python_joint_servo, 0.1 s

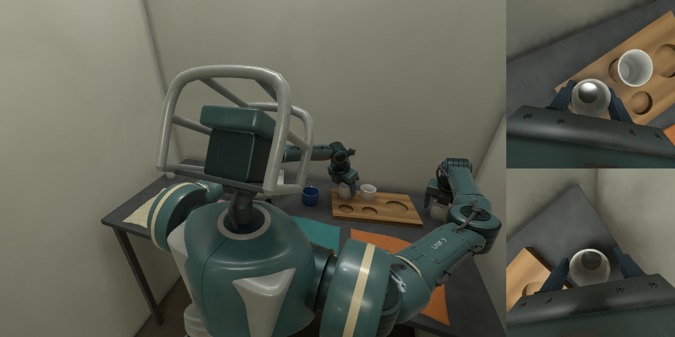R joints 92 34 -95 39 -93 73 -161, 679 -398 36, 29 -8 -95, -23 -97 1, 80. L joints 98 -5 -105 47 96 -63 26, 635 -74 54, 36 -18 -91, -46 -89 -1, 57. Torso joints 254. Base. Camera -251 -219 635, 72 49 -49, 53 -84 -6
right.servo_j([1.607, 0.592, -1.650, 0.676, -1.617, 1.270, -2.813])
right.gripper.move(0.080)
left.servo_j([1.715, -0.088, -1.829, 0.827, 1.675, -1.093, 0.455])
left.gripper.move(0.057)
torso.move(0.254)
base.move(0.000, 0.000, 0.000)

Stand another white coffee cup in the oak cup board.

right.servo_j([1.606, 0.590, -1.650, 0.676, -1.618, 1.270, -2.812])
right.gripper.move(0.077)
left.servo_j([1.703, -0.088, -1.833, 0.829, 1.666, -1.083, 0.460])
left.gripper.move(0.055)
